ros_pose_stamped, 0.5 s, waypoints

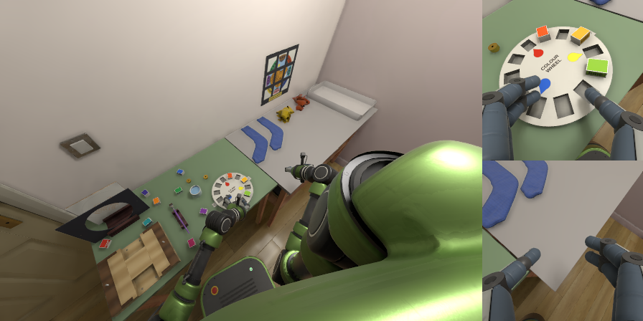R 401 -499 942, 52 -48 -71, -51 -84 19, 60, tips 0 -39 145, 12 38 147, -12 38 147. L 422 -160 835, 70 -28 -65, -53 -82 -22, 60, tips 0 39 145, 12 -38 146, -12 -38 147. Base. Camera 99 -34 1610, 55 -27 -79, -43 -90 0
right_pose: {position: {x: 0.4007, y: -0.4993, z: 0.9419}, orientation: {x: 0.898, y: -0.216, z: 0.335, w: 0.188}}
right_gripper: {position: 0.0600}
right_thumb: {thumb_x: 0.0000, thumb_y: -0.0390, thumb_z: 0.1454}
right_index: {index_x: 0.0115, index_y: 0.0381, index_z: 0.1466}
right_middle: {middle_x: -0.0115, middle_y: 0.0381, middle_z: 0.1466}
left_pose: {position: {x: 0.4224, y: -0.1599, z: 0.8354}, orientation: {x: 0.858, y: -0.301, z: 0.415, w: 0.020}}
left_gripper: {position: 0.0597}
left_thumb: {thumb_x: 0.0000, thumb_y: 0.0391, thumb_z: 0.1453}
left_index: {index_x: 0.0115, index_y: -0.0376, index_z: 0.1461}
left_middle: {middle_x: -0.0115, middle_y: -0.0378, middle_z: 0.1467}
base: {forward: 0.0000, left: 0.0000, turn_left: 0.000}

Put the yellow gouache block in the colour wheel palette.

right_pose: {position: {x: 0.4009, y: -0.4993, z: 0.9419}, orientation: {x: 0.898, y: -0.216, z: 0.335, w: 0.188}}
right_gripper: {position: 0.0597}
right_thumb: {thumb_x: 0.0000, thumb_y: -0.0387, thumb_z: 0.1455}
left_pose: {position: {x: 0.3926, y: -0.0163, z: 0.8371}, orientation: {x: 0.923, y: 0.005, z: 0.371, w: -0.106}}
left_gripper: {position: 0.0603}
left_thumb: {thumb_x: 0.0000, thumb_y: 0.0397, thumb_z: 0.1456}
left_index: {index_x: 0.0115, index_y: -0.0379, index_z: 0.1461}
left_middle: {middle_x: -0.0115, middle_y: -0.0381, middle_z: 0.1468}
base: {forward: 0.0001, left: 0.0000, turn_left: 0.000}
